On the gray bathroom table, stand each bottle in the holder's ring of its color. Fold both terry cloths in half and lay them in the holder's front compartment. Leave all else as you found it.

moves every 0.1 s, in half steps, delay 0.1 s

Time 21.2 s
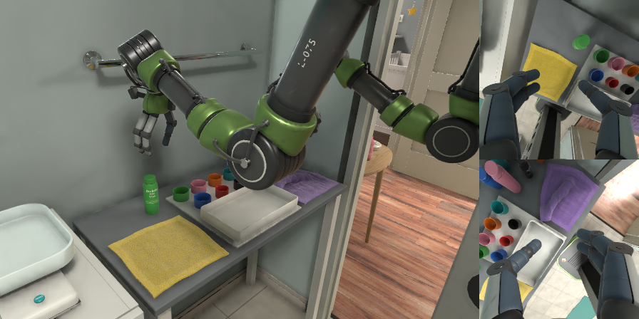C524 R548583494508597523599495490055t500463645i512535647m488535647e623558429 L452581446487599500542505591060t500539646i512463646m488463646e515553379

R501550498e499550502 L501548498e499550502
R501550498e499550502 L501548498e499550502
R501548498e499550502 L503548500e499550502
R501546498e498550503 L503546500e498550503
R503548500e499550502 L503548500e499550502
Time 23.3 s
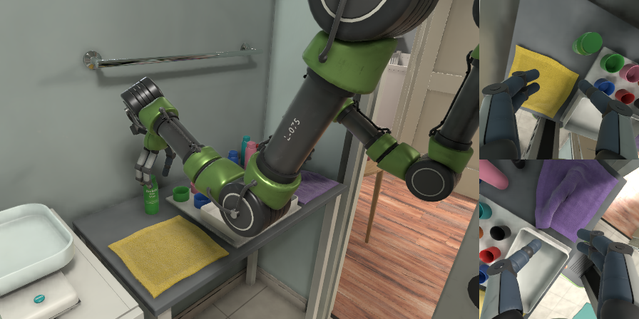C524 R547606501508597523599495490055t500463645i512535647m488535647e619585433 L449604451487599500542505591060t500539646i512462646m488462646e511578383

R495492634 L460496580
R495492634 L473504555
R496492633 L485512531
R496492633
R495492631
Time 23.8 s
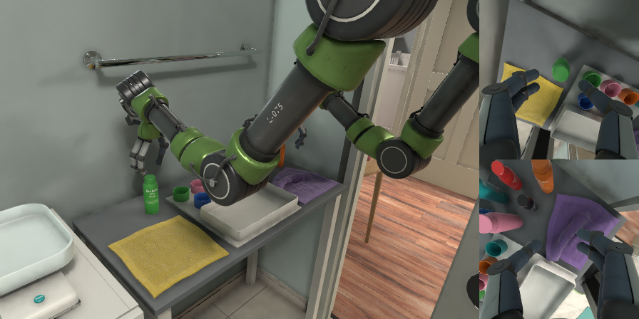C524 R546605534508597523599494490055t500463645i512535647m488535647e606578455 L441605467487599500542505591060t500539646i512462646m488462646e502570394

R494496626
R495502614
R497508584
R500512552
R501510523
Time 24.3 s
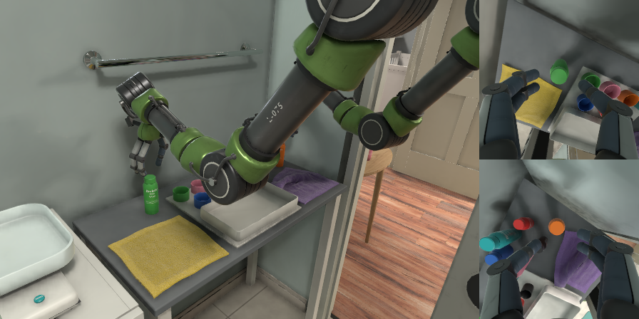C524 R545606557508597523599494490055t500463645i512535647m488535647e601569470 L441606467487599500542505591060t500539646i512462646m488462646e502570393

hold
hold
hold
hold
hold
hold
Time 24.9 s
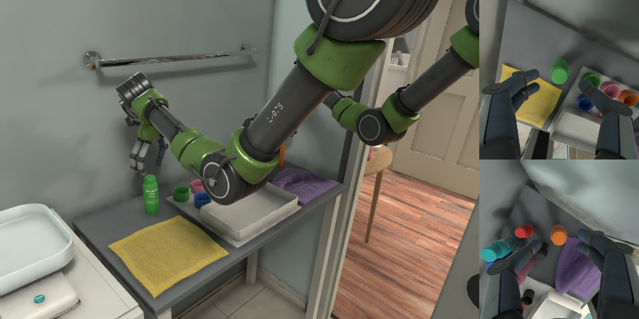C524 R545607560508597523599495490055t500463645i512535647m488535647e601568472 L441606467487599500542505591060t500539646i512462646m488462646e502570393

R500498497
hold
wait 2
R501510498t500504500i500496500m500496500
R501522496t500505500i500495500m500495500
R501534496t500505500i500495500m500495500
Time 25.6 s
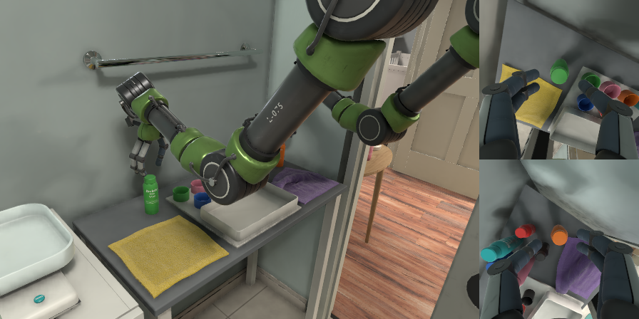C524 R544609560508597523599495489049t500466645i512533647m488533647e601568472 L441605467487599500542505591060t500539646i512462646m488462646e502570393

R502538497t500505500i500495500m500495500
R501534498t500505500i500494500m500494500
R501524498t500505500i500494500m500494500
R501512498t500505500i500494500m500494500
Rt500505500i500494500m500494500
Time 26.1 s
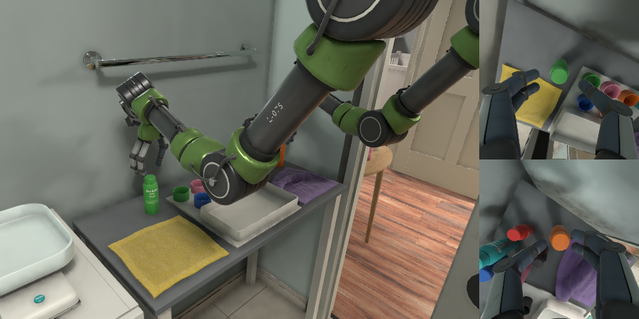C524 R544615560508597523599494490035t500473645i512526647m488526647e601569471 L441605467487599500542505591060t500539646i512462646m488462646e502570393

Rt500505500i500494500m500494500
Rt500505500i500494500m500494500
Rt500505500i500494500m500494500
Rt500501500i500499500m500494500
Rm500494500
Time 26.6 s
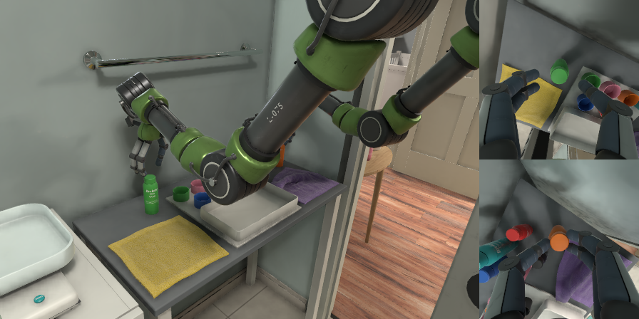C524 R544615560508597523599495490022t500479646i512519648m488517647e601569471 L441605467487599500542505591060t500539646i512462646m488462646e502570393

R501496498t500504499i500496499m500498499
R501484498t500508498i500493498m500497498
R500468493t500509497
R501452474498502499500i500493498m500496498
R500448448496502495500
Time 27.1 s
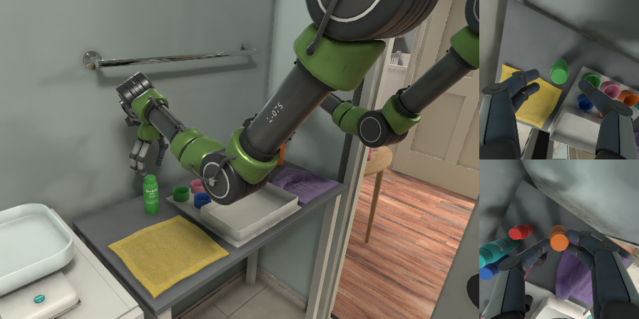C524 R544612560508597523599495490021t500480645i512519647m488516647e601569471 L441606467487599500542505591060t500539646i512462646m488462646e502570393

R492456418496502492500i500492497m500494498
R477470398494502491500t500508497i500491497
R456482393494502491500t500509497m500493498 L501500498
R434484399495502494500i500491497
R414484414
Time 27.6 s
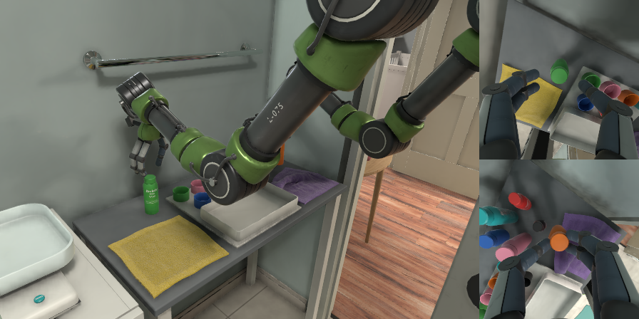C524 R539605541513597520599489488020t500480645i512519647m488516646e600573462 L441606467487599500542505591060t500539646i512462646m488462646e502570393

R401484425
R393482436500500503500
R390480441
R389482445501498506500
R387482449
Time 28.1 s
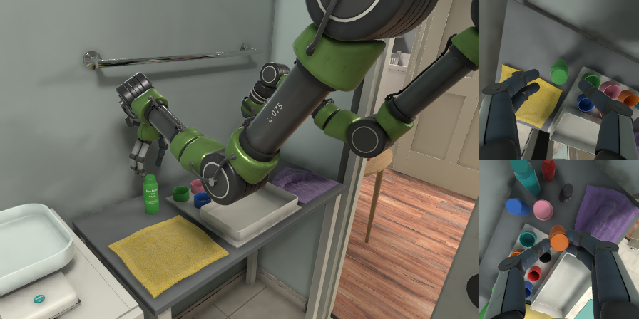C524 R516602526514597519599489488020t500480645i512519647m488516647e590571458 L441606467487599500542505591060t500539646i512462646m488462646e502570393

R388484450502498504500
R388486450502498504500
R394494449504498505500
R404500451
R433510462
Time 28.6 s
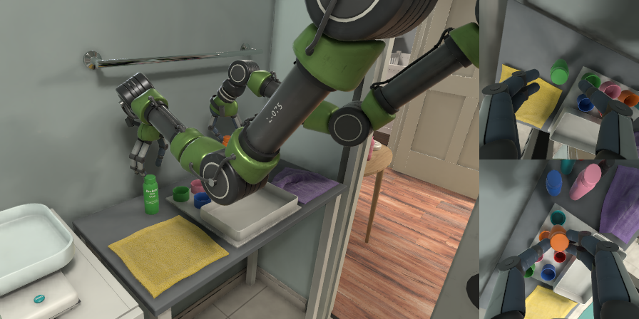C524 R491599515511597521599491489020t500480645i512519647m488516647e576563457 L441606467487599500542505591060t500539646i512462646m488462646e502570393

R460514477
R485514490
R498506496
R503500500500500503500
hold
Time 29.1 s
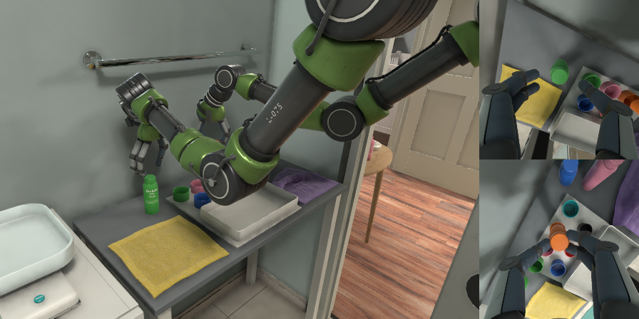C524 R484602511510597521599492489020t500480645i512519647m488516647e571559456 L441606467487599500542505591060t500539646i512462646m488462646e502570393

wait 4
R504498501
hold
hold
hold
R504502498 L503508500t500496500i500504500m500504500
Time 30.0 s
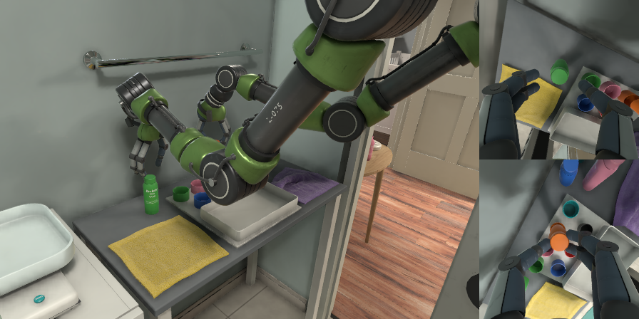C524 R484602511509597521599493489020t500480645i512519647m488516647e571560456 L441606467487599500542505591060t500539646i512462646m488462646e502570393

R505508496503500500500 L503522500t500495500i500505500m500505500
R505518493 L503536500t500495500i500505500m500505500
R505526493504500501500 L503540500t500495500i500505500m500505500
R503530495 L502534501t500495500i500505500m500505500
R504532498 L503522500t500495500i500505500m500505500
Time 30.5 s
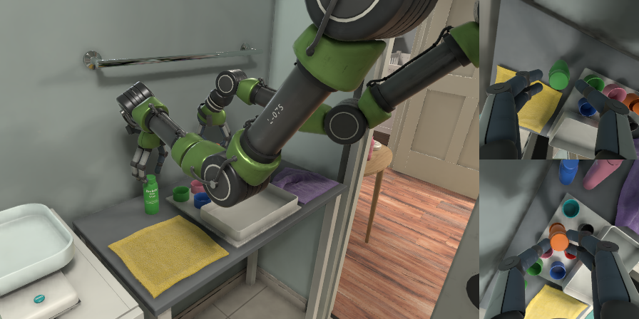C524 R484606510509597523599493489020t500480645i512519647m488516647e572561455 L441612467487599500542505591048t500533646i512468647m488468647e503571393

R503532500 L503510500t500495500i500505500m500505500
R503530500 Lt500495500i500505500m500505500
R503524500 Lt500495500i500505500m500505500
R503516500 Lt500495500i500505500m500505500
R503508500 Lt500495500i500505500m500505500
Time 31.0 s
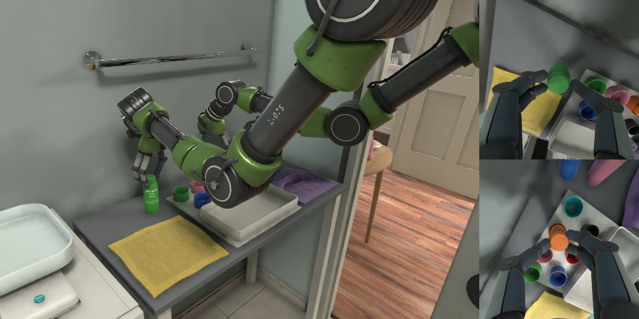C524 R484612510509597524599493489020t500480645i512519647m488516647e573562454 L441614467487599500542505591033t500525646i512475647m488475647e503571392

Lt500495500i500505500m500505500
Lt500499500i500505500m500505500
Lt500499500i500501500m500501500
Lt500495498i500502499m500502499
R503498500t500507498i500493498m500495499 L503496500t500491497i500504498m500504498
Rt500502499i500498499m500498499 L503482500t500489497i500507498m500506498
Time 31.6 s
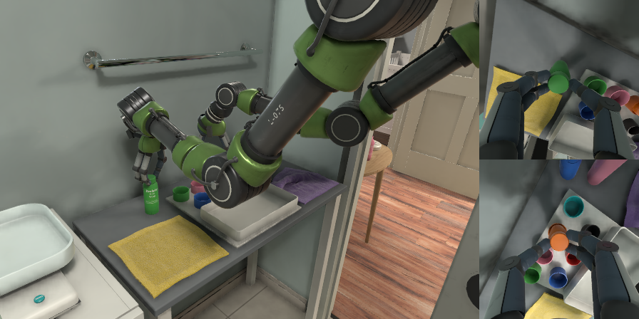C524 R484613510509597524599493489020t500480645i512519647m488516647e573562454 L441614467487599500542505591027t500523646i512478647m488479647e503571392

R503496500t500499500i500501500m500501500 L503464502t500491497
R503484500t500498500i500502500m500502500 L513446512m500507498
R504470501t500497500i500503500m500503500 L529436525499500502500
R507456510t500496500i500504500m500504500 L554436548i500508498
R515450523t500489500i500512500m500514500 L572446568498502503500
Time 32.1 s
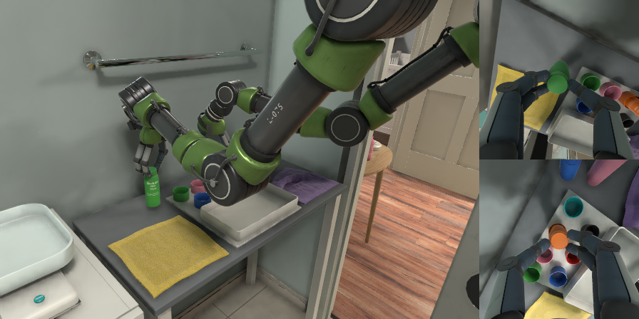C524 R484611510509597524599493489025t500477645i512521647m488518647e573562454 L443607469487599500542505591025t500520645i512478647m488479646e503571394

R530458551t500487500i500514499m500516500 L581462575497502500500
R544472576499500502500t500491500 L578474573498500499500
R555486596t500495500i500505499 L559492555
R556492604499502502500i500502500 L537506534
R558494605t500499500 L518510516
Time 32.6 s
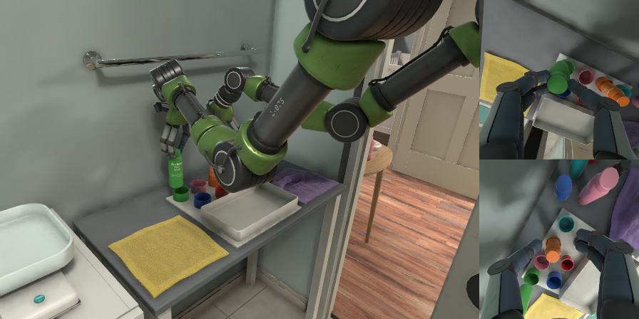C524 R491604522509597523599494489053t500464645i512535646m488534647e575561460 L458599484486599499542507590025t500521645i512478647m488479646e507569402

R558494605m500501500 L508504503
R559494606
R558496605502498501500
R555498598
R549504586
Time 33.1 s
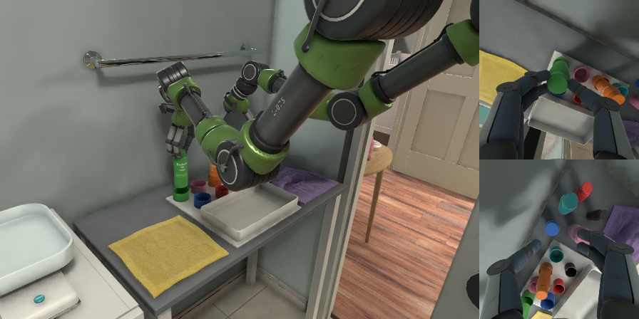C524 R503603546508597523599494489055t500464645i512536647m488535647e579556472 L460601485487599499542507590025t500521645i512478647m488479646e508569402

R535510562
R523514536
R512510514
hold
hold
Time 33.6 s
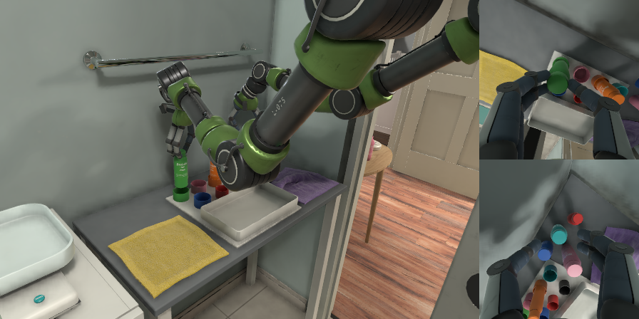C524 R511606559508597523599494489055t500464645i512536647m488535647e581552479 L460601486487599499542507590025t500520645i512478647m488479646e508569402

R501498498
hold
R501500498t500504500i500496500m500496500
R501510498t500505500i500495500m500495500 L501502498
R502520497t500505500i500495500m500495500 L501510498
R502534497t500505500i500495500m500495500 L503518500
R502538497t500505500i500495500m500494500 L503526500
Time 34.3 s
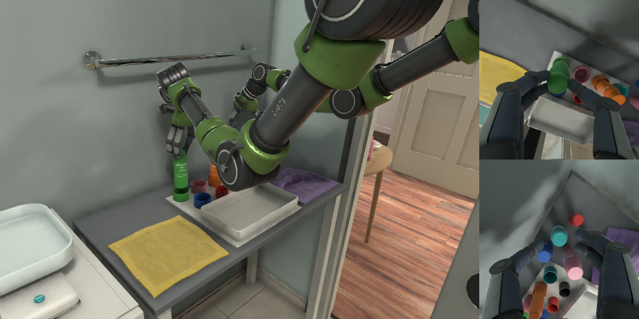C524 R511607560508597523599494489046t500468645i512532647m488531647e581552479 L460601486487599499542507590025t500521645i512478647m488479646e509569402

R501534498t500505500i500495500m500494500 L503530500502500501500
R501522498t500505500i500495500m500494500 L501532498
R502512497t500505500i500495500m500494500 L501530498
Rt500505500i500495500m500494500 L501528498
R502500497t500505500i500495500m500494500 L501522498
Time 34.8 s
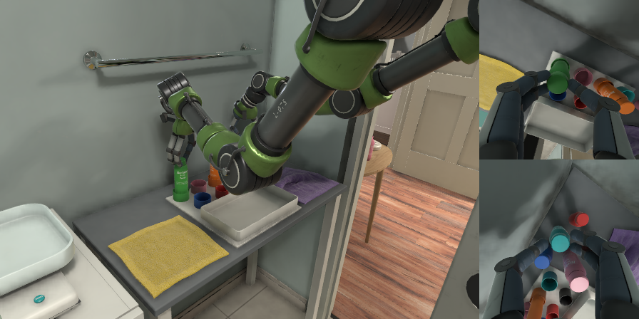C524 R510614560508597523599494489031t500475645i512524647m488523647e581552479 L460608486486599499542506590025t500521645i512478647m488479646e510570401

Rt500505500i500495500m500494500 L501516498
Rt500505500i500495500m500494500 L501508498
Rt500499500i500495500m500499499
Rt500503499i500498500m500497499
Rt500507498i500497499m500495498
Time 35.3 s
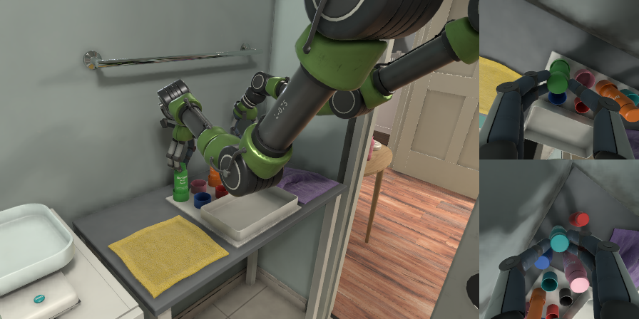C524 R510614559508597524599495489022t500479646i512519647m488518648e581552479 L460612486486599500542506590025t500521645i512478647m488479646e510570400

Rt500510497i500496498m500493498
Rt500507497i500496498m500494498 Lt500493498i500508497
Rt500506498
hold
R501496496
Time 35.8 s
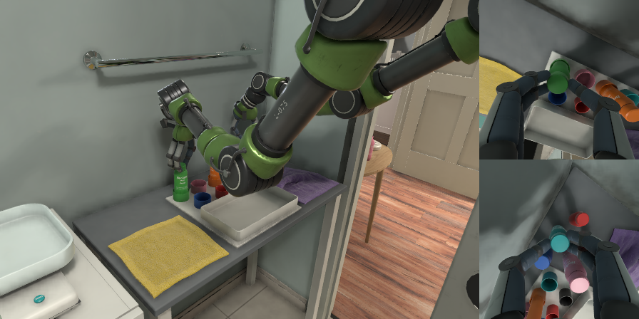C524 R510614559508597523599494489021t500480645i512519647m488518647e581552479 L460612486486599500542506590025t500521645i512479646m488479646e510570400

hold
hold
hold
R502482497 L501498498t500494499i500506499m500505499
R502462497502500501500 L501496498t500498500i500502500m500502500
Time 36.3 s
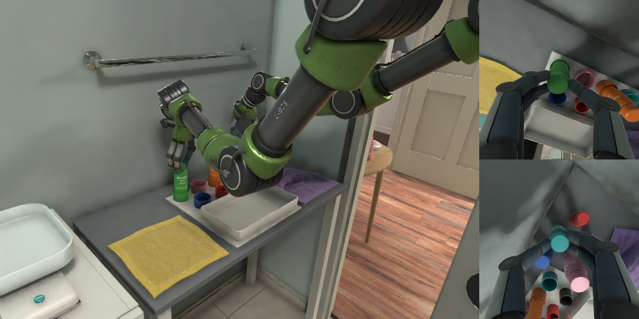C524 R510614559508597523599494489021t500480645i512519647m488518647e581552479 L460612486486599500542506590025t500521645i512479646m488479646e510570400

R501432488505500503500 L501482498t500501500i500499500m500499500
R500410476509498504500 L503468495t500502500i500498500m500498500
R491398457515498506500t500507498m500493498 L508454479501500498500t500503499i500497499m500496499
R481400440517498504500t500508497i500495498 L514454456t500504500i500496500m500496500
R461420423508500503500t500509497i500494498m500492497 L519468422501498496500t500510500i500490500m500490500
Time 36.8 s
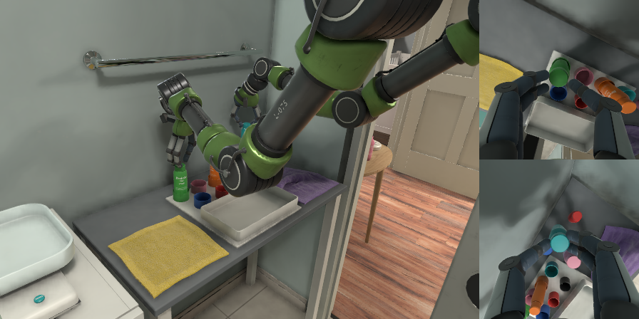C524 R509598555505595530599498490021t500480645i512519646m488518647e582557474 L461607484487599500542506590031t500524645i512476646m488477646e510570400

R447446413497500500500 L523486396502496494500t500509500
R444484403488500496500 L522504376502496494500
R450516398485500494500 L519514371502496494500
R466540402486502492500 L511522370
R479550412489502492500 L504528370500496497500
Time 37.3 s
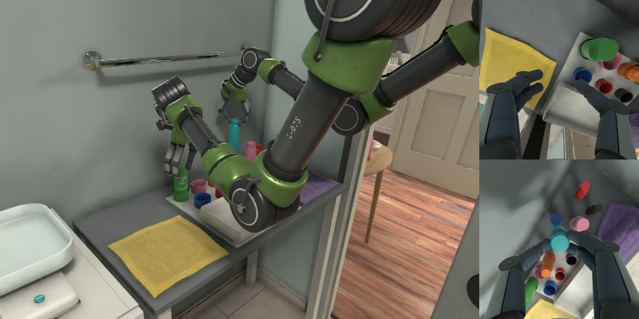C524 R498592535506596526599496490020t500480645i512518646m488518647e578559466 L465606460490600502540502592049t500534645i512467646m488468646e517579385

R491548437 L499530371
R496538460495500497500 L497532370498496499500
R503522482 L494532371497496498500
L496532372
L496530372497496498500
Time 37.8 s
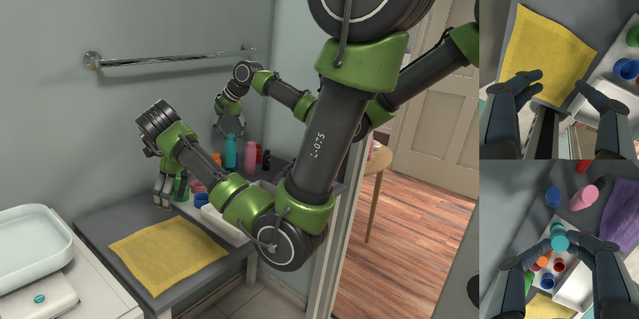C524 R496601524510597522599492490020t500480645i512518646m488518647e577562461 L463613431492600501538502593049t500534645i512467646m488467646e527584368

L499530371
L500528372497496498500
L503526379
R500498500 L502520401498496499500
L503514426
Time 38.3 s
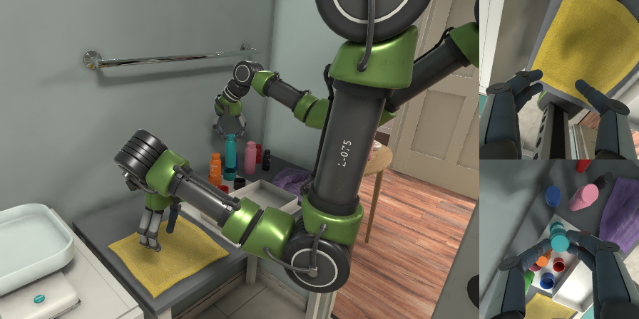C524 R496601524510597521599492490020t500480645i512518646m488518647e577562461 L463620401494600500535502594050t500534645i512467646m488467646e539585359

L503508458498498499500
R503498500 L501502481
hold
hold
hold
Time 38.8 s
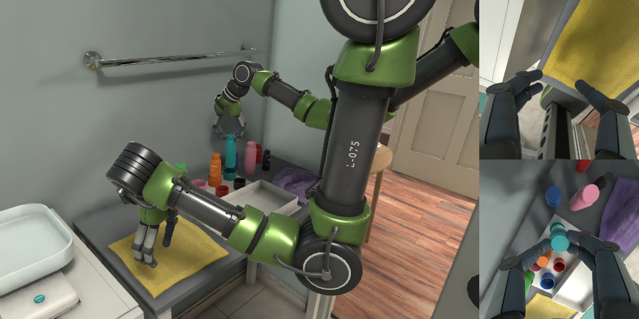C524 R496601524510597521599492490020t500480645i512518646m488518647e577562461 L463621396494600500534502594050t500534645i512467646m488467646e541585358

R504502498500500503500
R504510498
R506520499500500503500
R504526501
R503530500
R503532500
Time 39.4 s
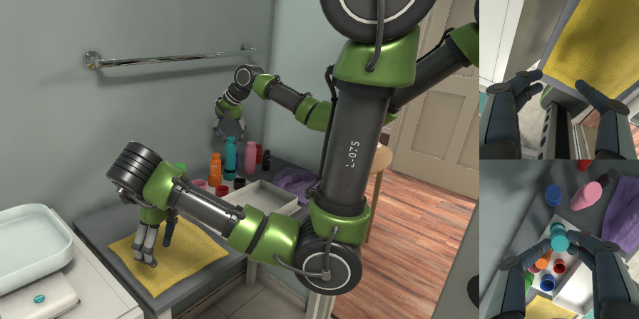C524 R496604524509597522599494490020t500480645i512518646m488518647e579563460 L463621396494600499534503594050t500534645i512467646m488467646e541585358

R501532498502500501500
R504532498
R503524500
R503518500
hold
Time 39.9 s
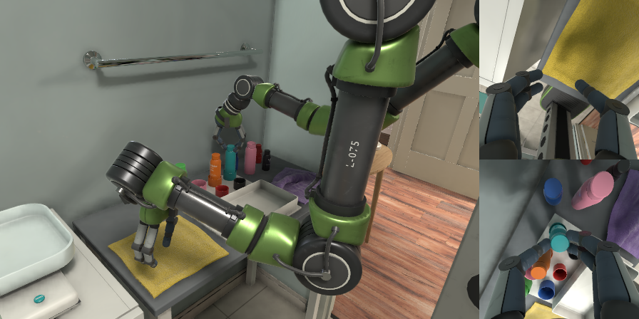C524 R497611524508597522599494490020t500480645i512518646m488518647e580564459 L463621396494600499534503594050t500534645i512467646m488467646e541585358

hold
hold
Rt500506498i500495498m500494498
Rt500502500i500498500m500498500
Rt500499500i500501500m500501500
Rt500498500i500502500m500502500
